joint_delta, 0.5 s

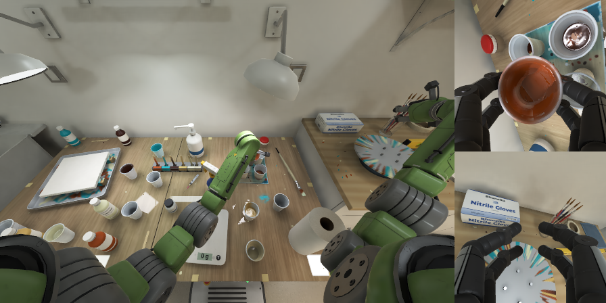R joints 50 36 61 27 46 -80 57, 625 -703 422, 79 -36 -50, -10 -88 47, 22, tips 18 -19 146, 18 19 146, -18 19 146, -18 -19 146. L joints -33 13 47 52 22 -94 39, 633 -128 154, 52 -21 -83, -77 30 -56, 44, tips 18 30 146, 18 -29 146, -18 -27 146, -18 29 146. Torso joints 661. Base. Head 0 48. Camera 113 -4 756, 67 0 -74, 0 -100 0

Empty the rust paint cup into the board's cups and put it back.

R500502498499500501500499t500500500i500500500m500500500r500500500 L506371513626374576430485t500496499i500507498m500505499r500494498 B500500500
